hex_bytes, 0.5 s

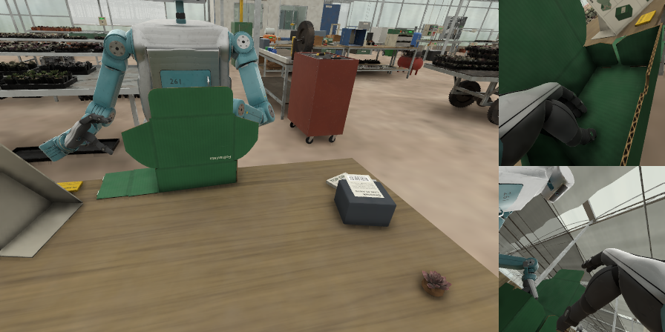R -449 341 773, 96 19 -18, 18 -98 -7, 96, tips 15 -12 123, 21 104 125, 4 107 125. L -117 448 756, -14 99 4, 27 0 96, 36, tips 15 -21 124, 21 -72 125, 4 -72 125. Base. Camera 1287, 2 49 87, 100 -3 0

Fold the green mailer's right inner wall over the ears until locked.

81978D76977078B7AB0008008008008008008008008008007F97FC8658008008009FC8017E37FF8018008008017F27FF800800800
